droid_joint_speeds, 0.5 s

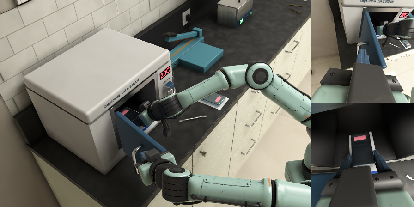R joints 6 37 19 70 97 -52 -102, 620 -301 1020, 60 -45 -66, -60 -80 0, 67. L joints -10 33 4 60 32 53 -71, 569 -1 1153, 40 -77 -50, -89 -46 0, 0. Torso joints 311. Camera 477 570 1871, 6 -74 -67, -100 -1 -8

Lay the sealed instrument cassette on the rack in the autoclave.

[0.03, 0.47, 0.11, -0.93, 0.18, -0.04, -0.62, 0.39, 0.00, 0.00, 0.00, 0.00, 0.00, 0.00, 0.00, 1.00, 0.000]
